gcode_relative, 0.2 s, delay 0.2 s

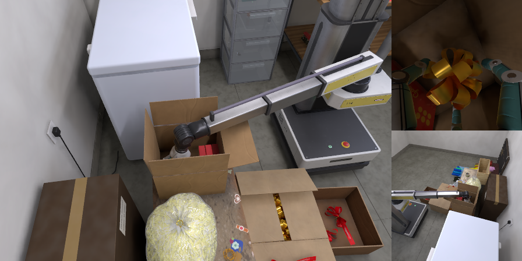R 340 -973 68, -1 -17 -99, -88 -46 9, 107, tips 0 -62 147, 53 30 147, -53 30 147. Camera 1000 -946 1184, -61 6 -79, 13 99 -3

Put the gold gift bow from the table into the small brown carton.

G91 G1 X0.0 Y0.0 Z0.0 A0.0 B0.0 C0.0 S110.2
M100 (thumb) 0.0 -11.8 -0.4
M100 (index) 15.1 9.6 -0.2
M100 (middle) -17.0 10.0 -0.1
